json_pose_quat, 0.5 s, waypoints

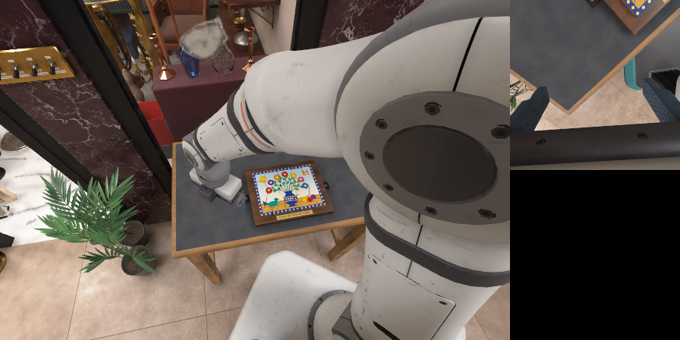R 191 381 184, 0 1 -100, -7 -100 -1, 110. Base. Head 26 57. Camera -13 181 739, 49 24 -84, 44 -90 0
{"arm": {"position": [0.191, 0.381, 0.184], "rotation": [0.004, -0.999, 0.035, -0.001], "gripper": 0.110}, "base": [0.000, 0.000, 0.000], "head": [0.460, 0.988]}

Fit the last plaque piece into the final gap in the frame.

{"done": true}
